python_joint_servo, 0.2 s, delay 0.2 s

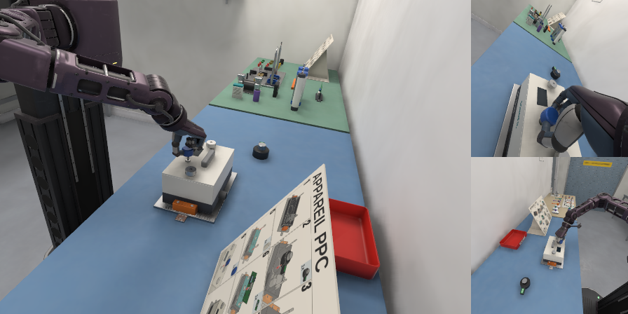R joints 98 50 -114 106 106 -37 -25, 476 -104 977, 0 0 -100, 34 94 0, 11, tips 15 25 90, 14 59 92, 5 38 52, -8 36 46, -19 36 42. Torso joints 706. Base. Camera 817 -650 1358, -31 81 -50, 90 42 11
arm.servo_j([1.717, 0.877, -1.986, 1.849, 1.853, -0.651, -0.443])
arm.gripper.move(0.011)
arm.move_thumb(0.015, 0.025, 0.090)
arm.move_index(0.014, 0.059, 0.092)
arm.move_middle(0.005, 0.038, 0.052)
arm.move_ring(-0.008, 0.036, 0.046)
arm.move_little(-0.019, 0.036, 0.042)
torso.move(0.706)
base.move(0.000, 0.000, 0.000)

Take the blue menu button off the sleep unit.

arm.servo_j([1.737, 0.882, -1.973, 1.855, 1.866, -0.676, -0.437])
arm.gripper.move(0.000)
arm.move_thumb(0.014, 0.038, 0.083)
arm.move_index(0.017, 0.042, 0.083)
arm.move_ring(-0.009, 0.037, 0.046)
arm.move_little(-0.018, 0.036, 0.042)
